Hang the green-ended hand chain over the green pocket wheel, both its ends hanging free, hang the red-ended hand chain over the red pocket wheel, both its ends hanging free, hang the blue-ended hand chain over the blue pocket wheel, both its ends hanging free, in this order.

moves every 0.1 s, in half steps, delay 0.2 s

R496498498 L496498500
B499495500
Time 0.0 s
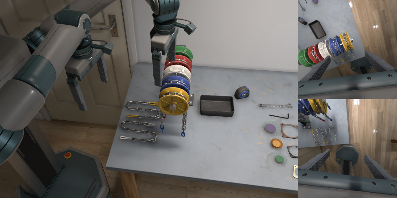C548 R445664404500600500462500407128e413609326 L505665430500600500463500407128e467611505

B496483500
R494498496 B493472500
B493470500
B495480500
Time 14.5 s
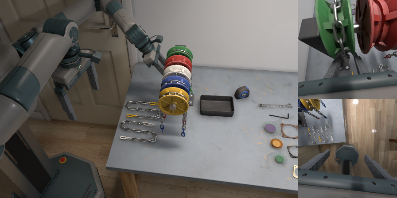C548 R439664395500600500462500407128e407610317 L514725491557582492485500401044e425661564

hold
hold
hold
L498496500
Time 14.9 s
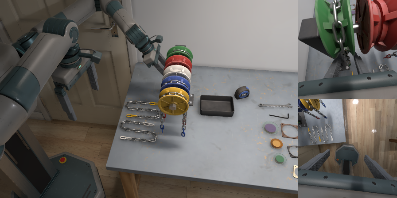C548 R439664395500600500462500407128e407610317 L514725491557582492485500401044e425661564

hold
hold
hold
hold
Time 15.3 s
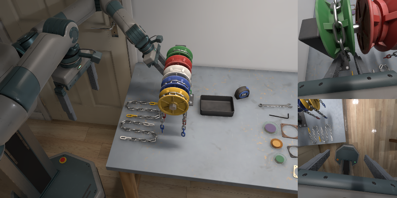C548 R439664395500600500462500407128e407610317 L514725491557582492485500401044e425661564

hold
hold
hold
L498498498
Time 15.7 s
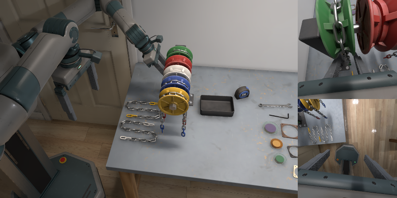C548 R439664395500600500462500407128e407610317 L514725491557582492485500401044e425661564

hold
hold
hold
hold
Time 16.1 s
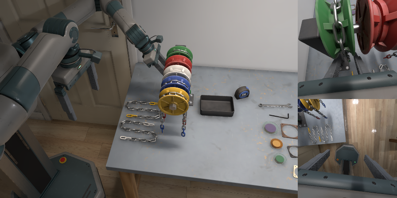C548 R439664395500600500462500407128e407610317 L514725491557582492485500401044e425661564

L474490502502500506500
L450484504501500512500
L428478501503500518500
L422478494503500520500
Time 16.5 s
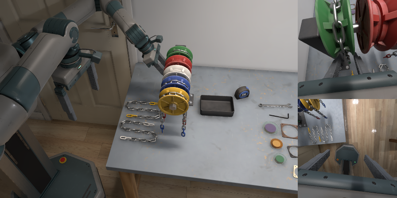C548 R439664395500600500462500407128e407610317 L511725491555583492485500401044e424661565

L436482475503500518500
L453488454
L469494426
L475496400e581450440
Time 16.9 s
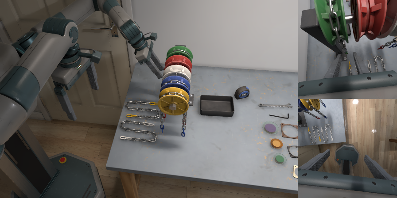C548 R438664395500600500462500407128e407610317 L501722488546588493485500401044e424661565

L477496380e596438423
L476496370
L475498372
L477498378
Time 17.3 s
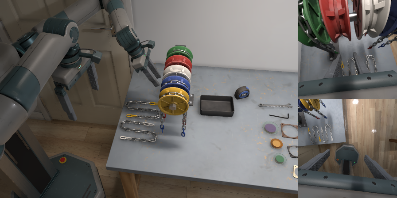C548 R439664395500600500462500407128e407609317 L497722471546589493486500401044e438652555

L480498392
L485498407e567468411
L500502424500500498500e553474428
L517504439499500492500
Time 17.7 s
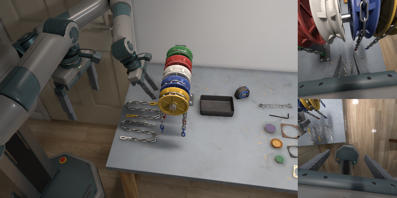C548 R439664395500600500462500407128e407609317 L495722453546589494486500401044e452645539

L539510455497500486500
L555514466495502482500
L558516478495502482500
L551512486497500484500
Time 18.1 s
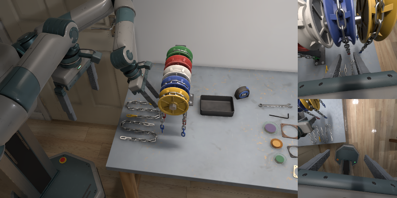C548 R439664395500600500462500407128e407609317 L500723444551586493486500401044e458644531

L531506492499500488500
hold
hold
hold
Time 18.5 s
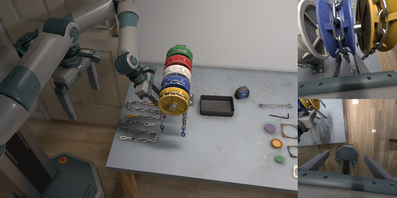C548 R439664395500600500462500407128e407609317 L507725443557582492486500401044e460646529

hold
L498498500500500500460
L498498500500500500460
L498498498500500500476
